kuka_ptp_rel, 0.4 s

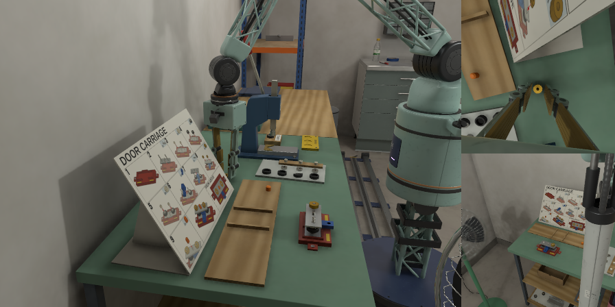R joints -25 50 100 0 30 -42, 752 343 832, 0 0 -100, 92 -38 0, 37. Torso joints 146. Base. Camera 505 1465 1338, 19 -91 -36, -98 -20 -1

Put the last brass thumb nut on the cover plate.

PTP_REL {A1 -0.04, A2 -0.05, A3 0.02, A4 0.00, A5 0.02, A6 0.04}
GRIP(15.8)
